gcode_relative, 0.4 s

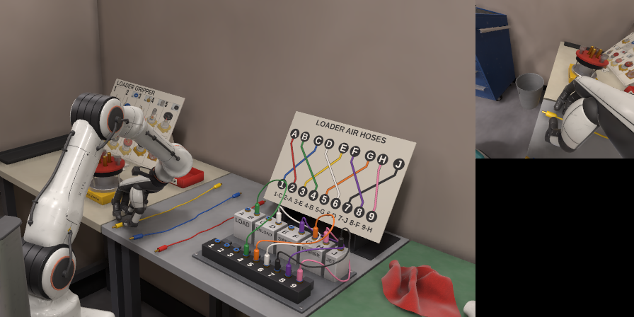R 612 62 8, -29 23 -93, 62 79 0, 8, tips 24 46 154, 25 88 156, 9 61 105, -14 57 94, -30 56 84. Base. Camera -938 -658 890, 91 21 -36, 23 -97 2

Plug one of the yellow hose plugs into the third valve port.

G91 G1 X-2.4 Y1.6 Z-7.5 A0.1 B-0.3 C-0.7 S7.2
